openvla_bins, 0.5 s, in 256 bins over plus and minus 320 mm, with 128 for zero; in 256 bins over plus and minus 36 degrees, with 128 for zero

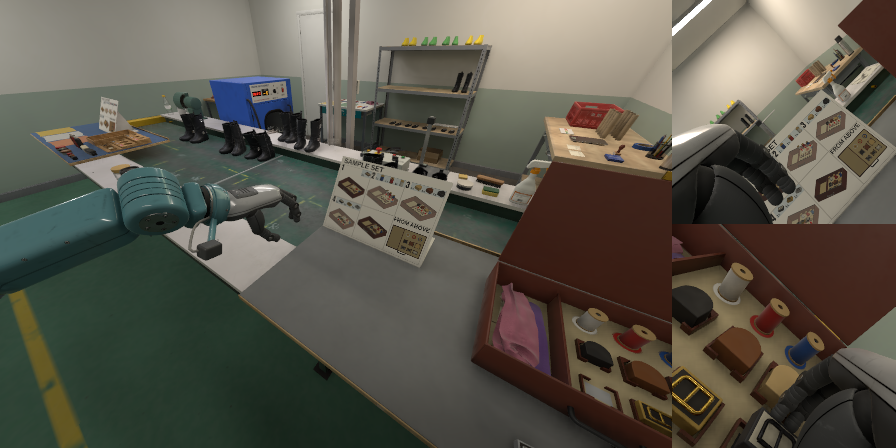R 666 360 362, 0 80 60, 59 -49 64, 30, tips 16 24 124, 21 69 125, 4 71 125. L -108 5 470, 28 53 80, -62 74 -27, 41, tips 15 -19 124, 21 -75 125, 4 -75 125. Base. Head 0 37. Camera 592, 0 -80 -60

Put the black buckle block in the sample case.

128 132 131 128 128 128 42 128 128 128 128 128 128 128 128 128 128 128 128 128 128 128 110 128 128 128 128 128 128 128 128 128 128 128 128 128 128
